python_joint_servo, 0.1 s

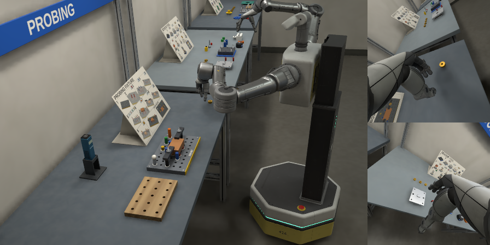R joints 10 110 18 122 98 -72 41, 509 -443 298, 0 0 -100, 100 0 0, 104, tips 9 -10 133, 25 112 135, 7 113 135, -11 113 131. L joints 55 82 -48 136 83 -55 17, 525 227 87, 0 1 -100, -61 79 1, 39, tips 14 -23 134, 25 -78 135, 7 -79 135, -11 -44 71. Torso joints 585. Base. Camera -311 1986 1000, 43 -76 -48, -89 -46 -5
right.servo_j([0.166, 1.926, 0.311, 2.128, 1.717, -1.257, 0.716])
right.gripper.move(0.104)
right.move_thumb(0.009, -0.010, 0.133)
right.move_index(0.025, 0.112, 0.135)
right.move_middle(0.007, 0.113, 0.135)
right.move_ring(-0.011, 0.113, 0.131)
left.servo_j([0.952, 1.436, -0.845, 2.377, 1.445, -0.962, 0.302])
left.gripper.move(0.039)
left.move_thumb(0.014, -0.023, 0.134)
left.move_index(0.025, -0.078, 0.135)
left.move_middle(0.007, -0.079, 0.135)
left.move_ring(-0.011, -0.044, 0.071)
torso.move(0.585)
base.move(0.000, 0.000, 0.000)

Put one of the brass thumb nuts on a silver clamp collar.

right.servo_j([0.167, 1.923, 0.313, 2.129, 1.717, -1.259, 0.716])
left.servo_j([1.000, 1.283, -0.880, 2.341, 1.436, -1.001, 0.233])
left.gripper.move(0.036)
left.move_thumb(0.014, -0.023, 0.135)
left.move_index(0.025, -0.079, 0.135)
left.move_middle(0.007, -0.078, 0.135)
left.move_ring(-0.011, -0.043, 0.071)
